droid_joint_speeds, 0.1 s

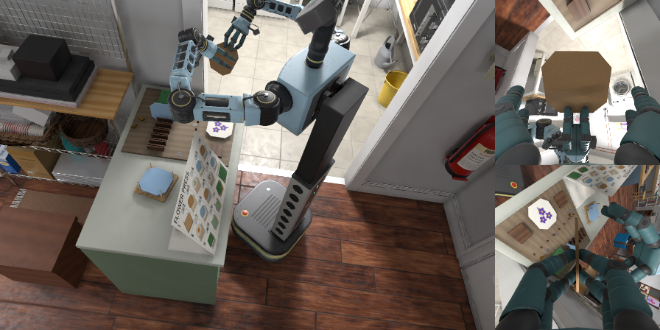R joints 73 45 -62 102 -72 71 143, 479 -39 1220, 0 71 -71, 0 71 71, 0, tips 19 -8 130, 19 7 131, -19 7 131, -19 -7 130. L joints 84 47 -77 101 -64 64 50, 480 35 1218, 0 -71 -71, 100 0 0, 112, tips 19 80 123, 19 -79 123, -19 -79 123, -19 80 123. Torso joints 850. Base. Camera -329 914 2142, 30 -47 -83, -76 -65 9

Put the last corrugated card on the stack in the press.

[0.00, 0.00, 0.00, 0.00, 0.00, 0.00, 0.00, 1.00, 0.000, 0.000, 0.000, 0.000, 0.000, 0.000, 0.000, 0.000, 0.000, 0.000, 0.000, 0.000, -0.09, -0.05, -0.04, 0.01, -0.07, -0.14, -0.01, 0.00, 0.000, 0.000, 0.000, 0.000, 0.000, 0.000, 0.000, 0.000, 0.000, 0.000, 0.000, 0.000, 0.000, 0.000, 0.000, 0.00]
